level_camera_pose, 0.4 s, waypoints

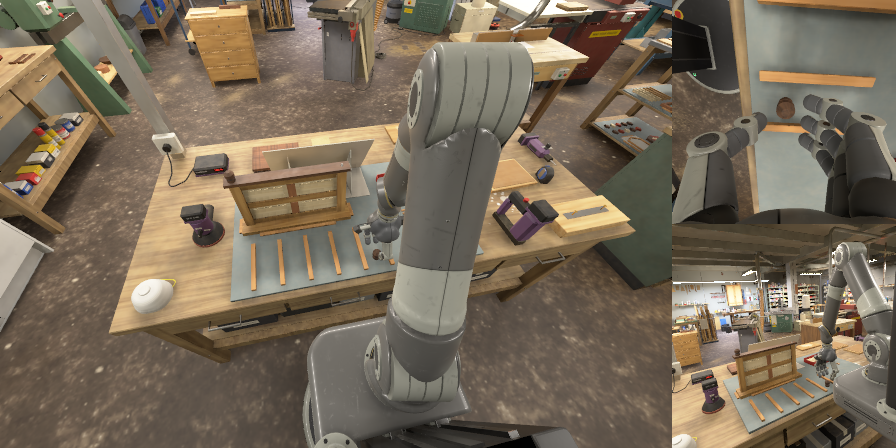R 152 758 467, 0 100 0, -20 0 98, 45, tips 0 -35 176, 30 33 178, 0 33 178, -30 34 178. Base. Head -11 53. Camera 847, 0 80 60, 100 0 0
R538690367500600500480500598045t500500500i500500500m500500500r500500500 B500500500 E500500

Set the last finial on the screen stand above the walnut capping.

R538700367500600500480500598046
